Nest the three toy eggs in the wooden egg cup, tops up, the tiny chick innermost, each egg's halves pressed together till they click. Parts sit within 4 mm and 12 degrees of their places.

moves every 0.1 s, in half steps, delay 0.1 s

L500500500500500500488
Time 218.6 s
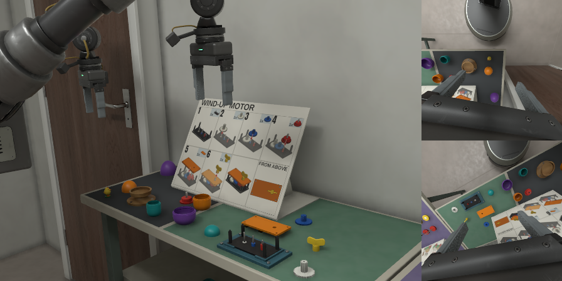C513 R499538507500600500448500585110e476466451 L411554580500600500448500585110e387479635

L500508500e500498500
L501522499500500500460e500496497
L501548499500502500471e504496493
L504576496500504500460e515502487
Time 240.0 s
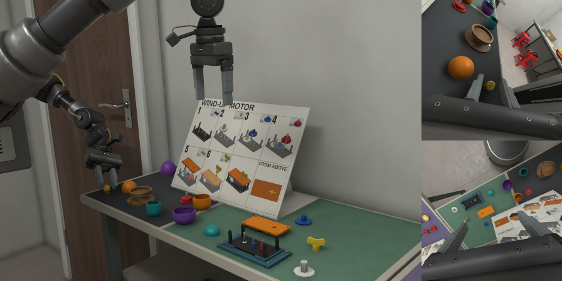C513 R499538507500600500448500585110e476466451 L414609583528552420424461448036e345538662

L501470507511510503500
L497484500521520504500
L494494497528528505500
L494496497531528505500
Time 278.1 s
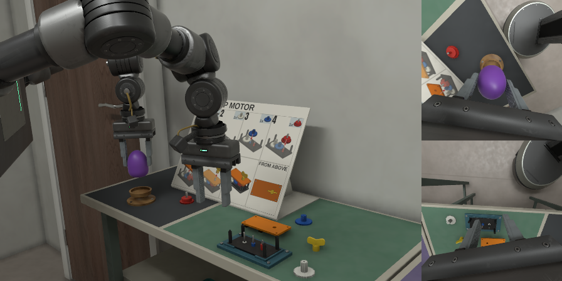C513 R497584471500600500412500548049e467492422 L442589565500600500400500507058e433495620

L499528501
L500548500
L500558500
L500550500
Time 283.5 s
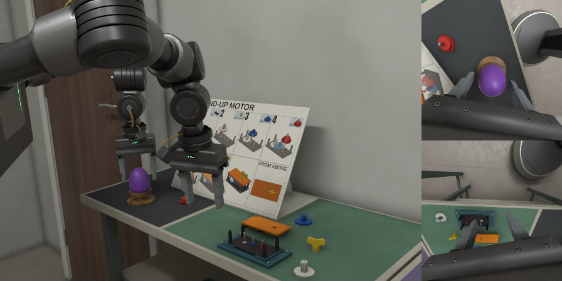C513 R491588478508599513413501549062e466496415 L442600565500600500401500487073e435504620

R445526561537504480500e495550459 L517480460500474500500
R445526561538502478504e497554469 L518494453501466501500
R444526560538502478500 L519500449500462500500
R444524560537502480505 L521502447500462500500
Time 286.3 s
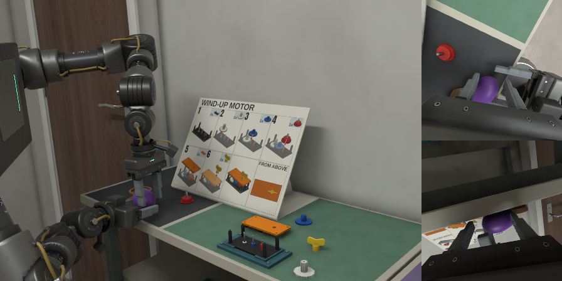C513 R448611541552515584415498552079e421602420 L453608539503600500442502418053e446512593

R525508500496510499514 L492506503500498506507
R517506500496508499500 L496504501499498504500
R510504501497506500500 L497502500500498503500
R499502504497502500500 L501500499499498501500
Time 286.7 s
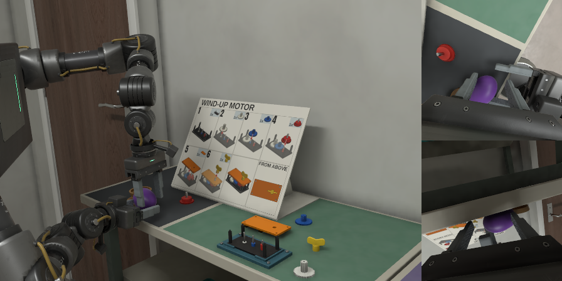C513 R449611540552515584415498553088e421601419 L453608539503600500442502419060e446512593

R489496503500500500487
R489494500 L503496497500500500500
R493498499500500500500
L503498500
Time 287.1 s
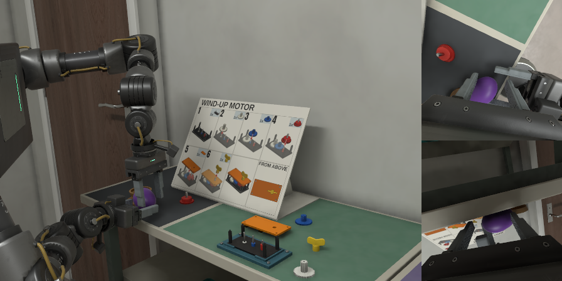C513 R447610541552515584415498553080e420602420 L453608539503600500442502418060e446512593

hold
hold
hold
hold
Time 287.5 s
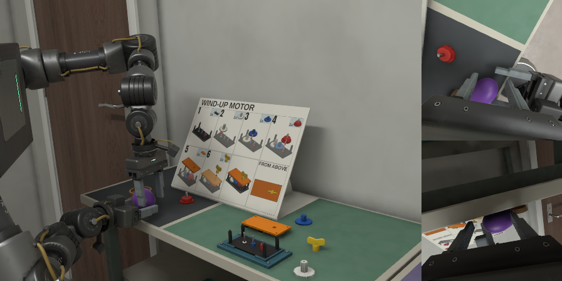C513 R447611541552515584415498553080e420602420 L454607539503600500442502418060e446512593

hold
R496498487500500500496 L494500500504508507514
R490496473499502499500 L490502502511518517523e507484465
R481494448497506500500 L489502503516522521500e508478449
R477494432497508500500 L489500506519524521511e506476439
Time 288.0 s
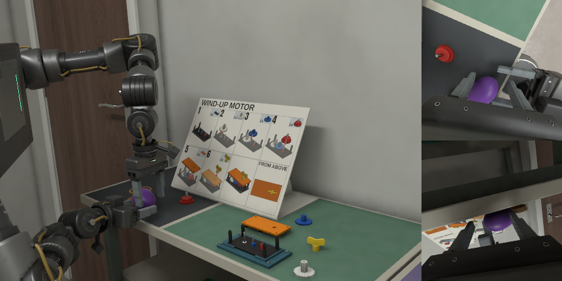C513 R447610539552516584415499553076e419602418 L452608539498600503438501422077e447511590

R478496439497506500500 L489502509520524520500e505482435
R484496459499504499500 L490500510520524520492
R494496480 L493500510520524520500e502486429
R497498494500502500500 L492502511521524518500e499484424
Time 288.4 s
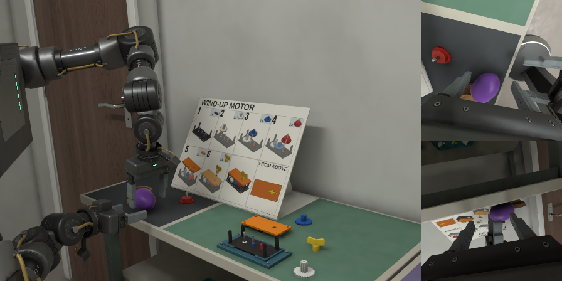C513 R443609528556517581417500556076e413601409 L450608540486597518425501433088e448507578

L490504516521522515500e498490431
R499502499 L485508521521522515500e497502438
L485510527523522514500
L486510531523522514500
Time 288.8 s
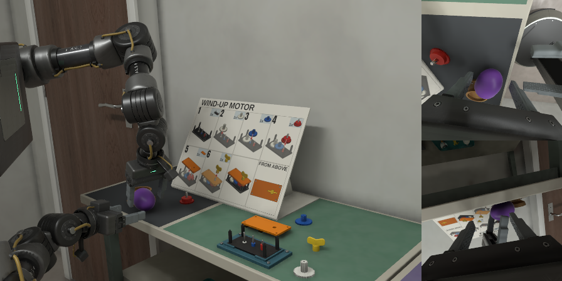C513 R442609527556517581418500557076e412601408 L448609543479592534416500446080e447506564

L489508528521522513500
L490508524518518510500
L493504513511510506500
L497502506506504503500
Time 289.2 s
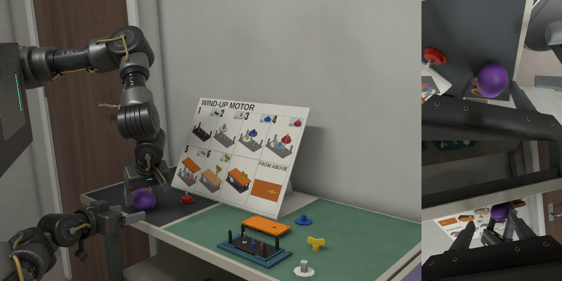C513 R442609527556517581418500557076e412601408 L446610549477584550409500459080e446509555

hold
hold
hold
L500500500500500500472
hold
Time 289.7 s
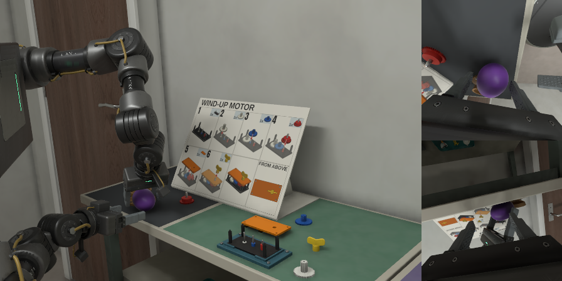C513 R442609527556517581418500557076e412601408 L446611550477582553408500460080e446509553

hold
hold
hold
hold
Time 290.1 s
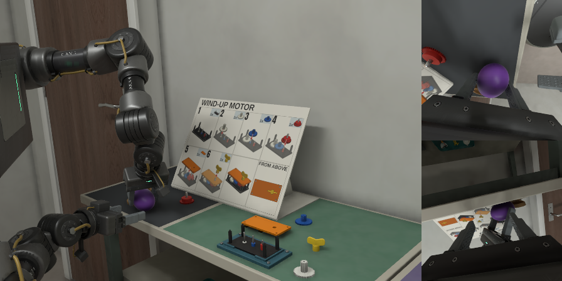C513 R442609527556517581418500557076e412601408 L446611550477582553408500460059e446509553

L500494497500500500492
L503482491
L504476487499500499500
L505478483
L505486483493496496500
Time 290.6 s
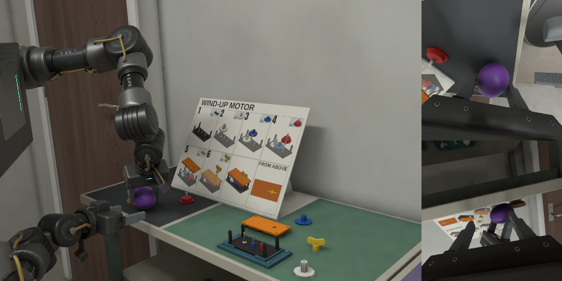C513 R442609527556517581418500557076e412601408 L446609549477582552408500461058e446507552

L506496486480490492500
L504502490472486486500
R500500503 L503506491466484483500
L503504489467482482500
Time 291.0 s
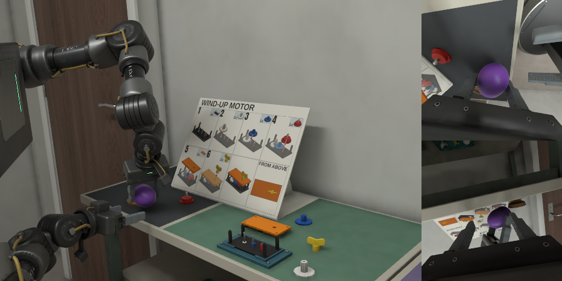C513 R442609526556517581418500557076e412601408 L447607545479588542410500456058e447504560

L504504487467482482500
L504504487469484481500
L506504489469484481500
L506502489470484479500
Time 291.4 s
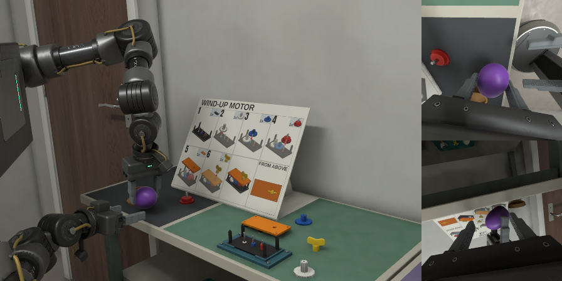C513 R442609527556517581418500557076e412601408 L448608543488597519416500446058e447503578

L506502491471484478500
L507502490471484478500
L507502490471484478500
L506500491473484476500
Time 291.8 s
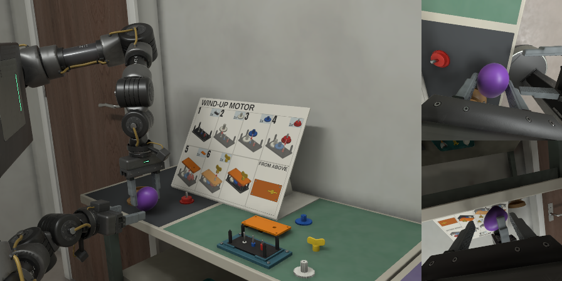C513 R442609527556517581418500557076e412601408 L449608541502600498423500436058e446505593

L506498491474484475500
L507500493474484475500
L508500491474484475500
L508500494476484473500e486536545
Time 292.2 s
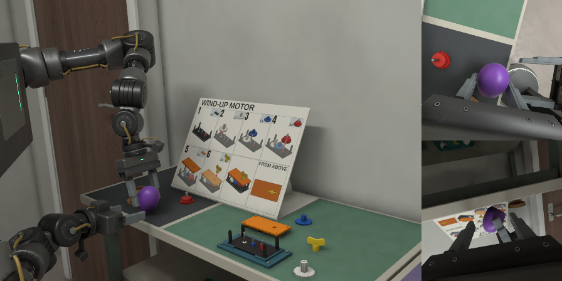C513 R442609527556517581418500557076e412601408 L451608539517597483429500429058e443510605

L508498494477484472500e483536540
L508498494477484472500
L507496493479484471500
L507496493479484471500
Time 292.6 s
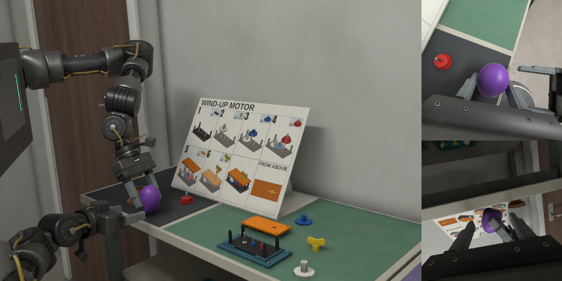C513 R442609527556517581418500557076e412601408 L453608538539587469439500421058e440518614

L506496494480484469500
L507496496481484470500
L504496496484486473500
L506496503488490480500
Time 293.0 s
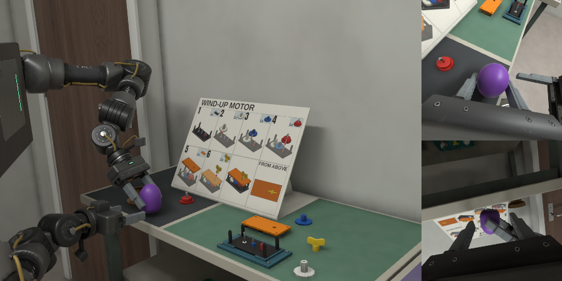C513 R442609527556517581418500557076e412601408 L454608536559572464448500415058e433535623

L504498507494494489500
L503496503
hold
hold
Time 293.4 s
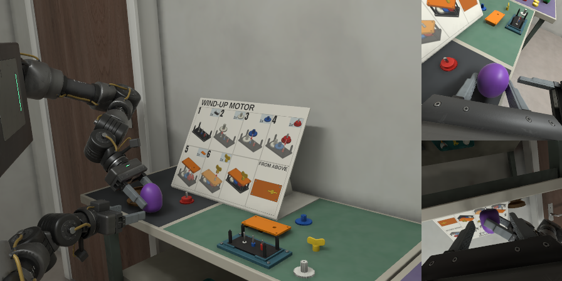C513 R442609527556517581418500557076e412601408 L455607537567565464452500412058e421553632

hold
hold
L499506499
L500512497
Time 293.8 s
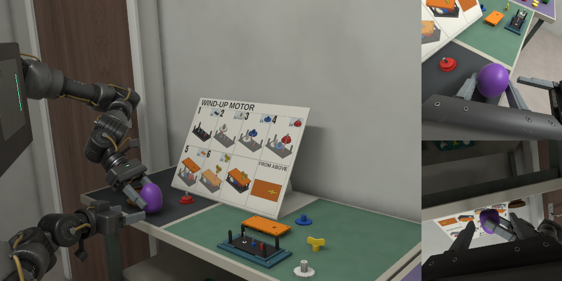C513 R442609527556517581418500557076e412601408 L455607537567565463452500412058e420553632

L500516500
L501516501500500500517
hold
hold
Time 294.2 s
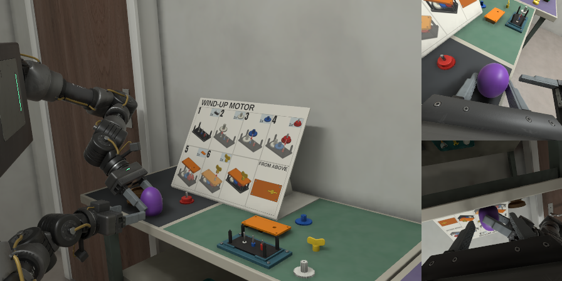C513 R442609527556517581418500557076e412601408 L455610537567565464452500412058e417559632

L499500499
L499500496
L496498493501502507500
L497498494506504514500
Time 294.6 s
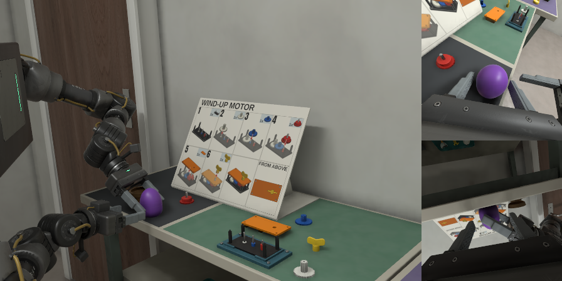C513 R442609527556517581418500557076e412601408 L455611536567565463452500412075e416560632

L501498501512504520500
L503502506516502524500
L500500508519502530500
L500500508522502532500
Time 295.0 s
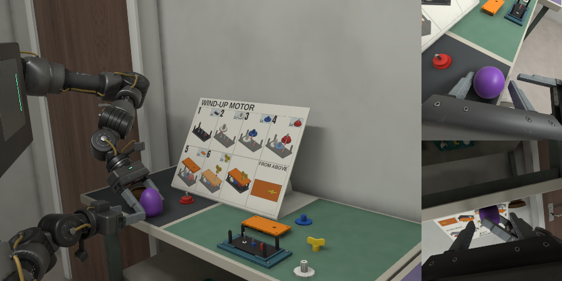C513 R442609527556517581418500557076e412601408 L454610535559572464450499413075e433539621

L500500508523504534500
L499498504522504532500
L497496503520504534500
R507500504 L497496503520504534500
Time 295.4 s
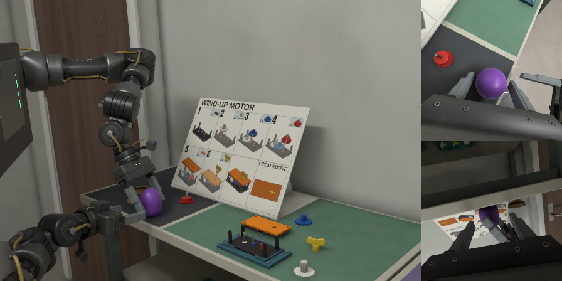C513 R442609527556517581418500557076e412601408 L454610537540588475448500415075e442521608

R517502511 L497496503520504531500e515456453
R533508527 L499496501520504531500
R543510539 L499496501520504531500
R543512545e540504542 L499496501520504531500
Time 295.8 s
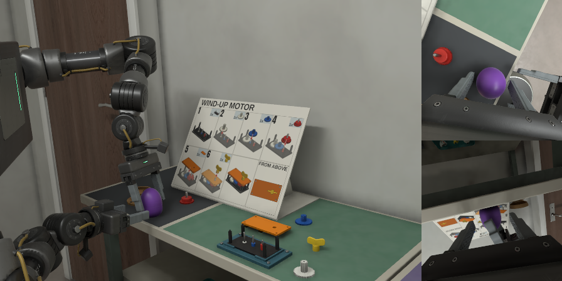C513 R444609528556517581418500557076e414600411 L454610537522597486446500416075e445513599

R536508543e536504541 L497494503519504527500
R523506534 L497496500513504518500
R516504524 L499498499506502508500
R507504513
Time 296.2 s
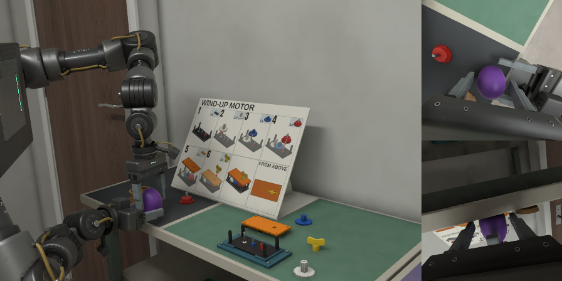C513 R453612537556517581418500557076e420601418 L453609537501600499443500418075e447510591

L499500501
hold
hold
hold
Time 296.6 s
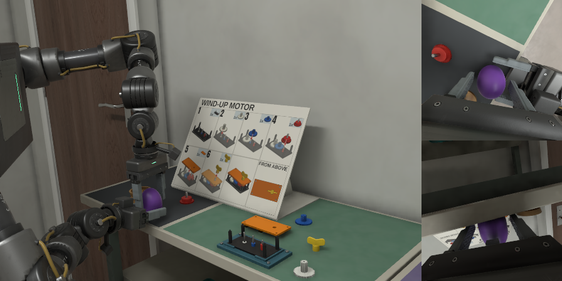C513 R454612539556517581418500557076e421601420 L453609537500600500443500418075e447510590

R500500500500500500492 L500500500500500500492
R500502500500500500475 L500500500500500500475
hold
hold
hold
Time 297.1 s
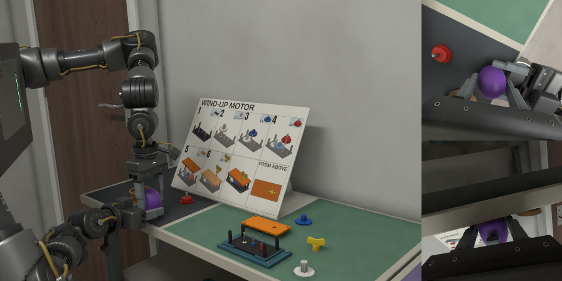C513 R454612539556517581418500557059e421601420 L453609537500600500443500418058e447510590

hold
R500502500500500500491 L500496500500500500492
L500492500
L500486500
L499484499
L500486500
